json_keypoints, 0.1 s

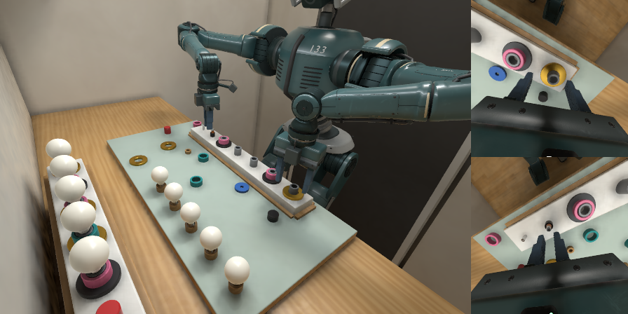R 344 -173 920, 0 0 -100, 26 97 0, 18. L 336 220 910, 0 0 -100, -26 97 0, 65. Base. Camera 775 523 1287, -54 -66 -52, -80 60 5
{"right": {"points": [344.6, -173.0, 1040.4, 339.1, -191.8, 920.5, 349.0, -155.0, 920.3]}, "left": {"points": [336.0, 220.1, 1029.7, 325.3, 260.5, 909.5, 347.3, 178.9, 909.9]}, "base": [0.0, 0.0, 0.000]}

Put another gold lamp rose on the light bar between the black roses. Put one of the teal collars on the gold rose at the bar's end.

{"right": {"points": [384.9, -190.3, 1040.3, 374.2, -227.5, 920.4, 394.1, -153.7, 920.1]}, "left": {"points": [359.0, 192.1, 1043.3, 348.0, 233.1, 923.4, 370.0, 151.5, 923.3]}, "base": [-0.2, -0.1, 0.000]}
